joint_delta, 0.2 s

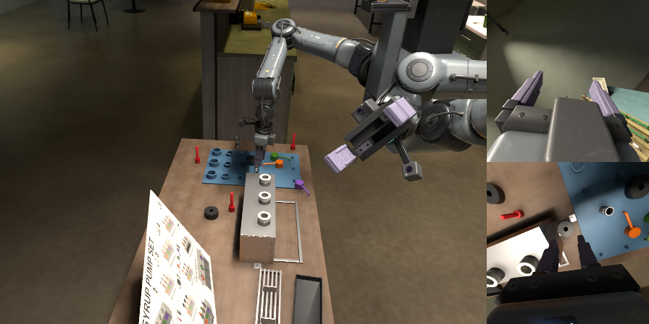R joints 101 52 -125 122 -63 -11 -1, 386 -271 934, 6 -2 -100, -39 -92 -1, 38. L joints 20 129 -5 130 -65 -63 115, 434 584 1490, 64 73 22, 55 -25 -80, 94. Torso joints 478. Base. Camera 672 1030 1748, -14 -84 -53, -99 15 3

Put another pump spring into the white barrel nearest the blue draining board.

R449578518466506487409500 L499500500500499499502500 B500500500
